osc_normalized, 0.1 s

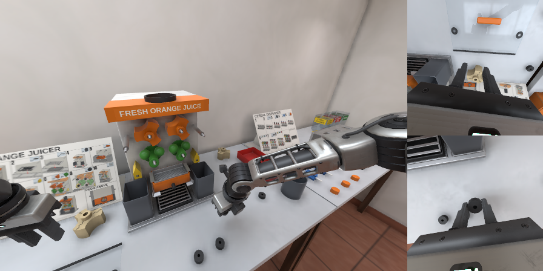R 451 -113 96, 28 8 -96, 41 -91 4, 30. L 352 341 194, 15 0 -99, -15 99 -2, 36. Base. Camera 132 -8 542, 90 -8 -42, -9 -100 0

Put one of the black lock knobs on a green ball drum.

[0.024, 0.040, 0.045, -0.027, -0.128, 0.163, 1.00, 0.000, 0.000, 0.000, 0.000, 0.000, 0.000, 0.35, 0.000, 0.000, 0.000]
